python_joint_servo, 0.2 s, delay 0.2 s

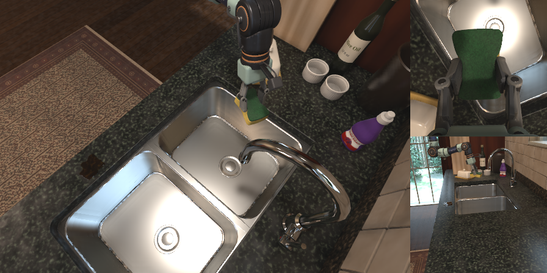R joints 25 -7 111 0 -86 1, 334 -155 309, 28 -13 -95, -43 -90 0, 45. Torso joints 501. Base. Camera 462 -518 836, -27 33 -90, 75 66 2
arm.servo_j([0.435, -0.124, 1.944, 0.000, -1.500, 0.012])
arm.gripper.move(0.045)
torso.move(0.501)
base.move(0.000, 0.000, 0.000)

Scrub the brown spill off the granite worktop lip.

arm.servo_j([0.451, -0.132, 1.953, -0.001, -1.503, 0.006])
